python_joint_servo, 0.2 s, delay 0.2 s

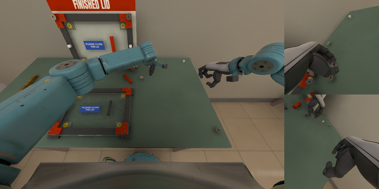R joints 62 74 -51 120 67 -63 26, 493 -317 140, 0 0 -100, 95 31 0, 19, tips 17 24 106, 17 71 108, 6 44 74. L joints 86 0 -84 62 45 -65 56, 632 -60 79, 1 0 -100, -97 23 -1, 18, tips 15 -30 124, 23 -63 125, 7 -63 125. Torso joints 257. Base. Head 0 55. Camera 160 0 501, 57 0 -82, 0 -100 0
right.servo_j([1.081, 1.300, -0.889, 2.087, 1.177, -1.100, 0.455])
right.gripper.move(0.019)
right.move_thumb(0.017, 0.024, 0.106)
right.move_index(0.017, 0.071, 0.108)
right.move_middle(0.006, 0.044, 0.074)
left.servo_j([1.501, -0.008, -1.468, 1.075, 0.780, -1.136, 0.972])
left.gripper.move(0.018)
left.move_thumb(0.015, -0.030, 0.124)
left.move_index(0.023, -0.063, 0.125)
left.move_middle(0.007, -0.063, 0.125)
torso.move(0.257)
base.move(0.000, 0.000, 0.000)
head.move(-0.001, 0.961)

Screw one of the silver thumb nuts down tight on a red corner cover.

right.servo_j([1.080, 1.300, -0.890, 2.088, 1.176, -1.100, 0.455])
left.servo_j([1.463, 0.324, -1.449, 1.623, 0.720, -1.336, 1.168])
left.gripper.move(0.004)
left.move_thumb(0.016, -0.041, 0.121)
left.move_index(0.023, -0.058, 0.124)
left.move_middle(0.006, -0.056, 0.123)
head.move(0.001, 0.961)
